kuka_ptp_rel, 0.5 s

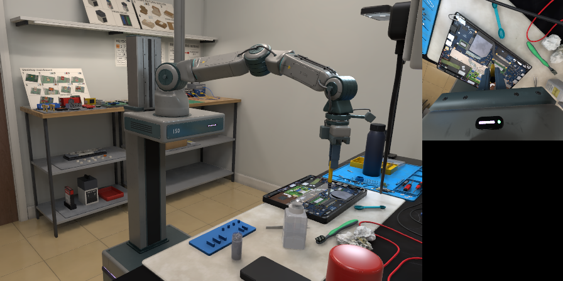R joints -25 76 -54 51 55 73 125, 751 71 130, 2 1 -100, 63 -77 0, 10. Torso joints 560. Base. Camera 1150 -848 409, -69 69 -23, 70 71 2

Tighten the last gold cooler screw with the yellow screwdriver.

PTP_REL {A1 0.10, A2 -0.87, A3 0.51, A4 0.34, A5 -0.69, A6 0.16, A7 0.65}
GRIP(0.0)
